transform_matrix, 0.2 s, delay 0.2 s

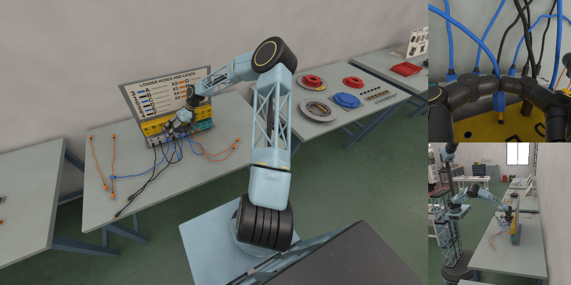R 738 85 140, -6 50 -86, -10 86 50, 0, tips 0 -13 159, 30 91 178, 0 9 161, -30 93 177. Base. Camera 9 172 914, 57 -25 -78, -41 -91 0
matrix: -0.993 -0.105 -0.057 0.738 -0.119 0.858 0.500 0.085 -0.003 0.503 -0.864 0.140; gripper: 0.000; thumb: 0.000 -0.013 0.159; index: 0.030 0.091 0.178; middle: 0.000 0.009 0.161; ring: -0.030 0.093 0.177
base: 0.000 0.000 0.000

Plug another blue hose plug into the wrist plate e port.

matrix: -0.995 -0.096 0.029 0.745 -0.071 0.881 0.468 0.087 -0.071 0.464 -0.883 0.151; thumb: 0.000 -0.002 0.152; index: 0.030 0.094 0.176; middle: 0.000 -0.009 0.150
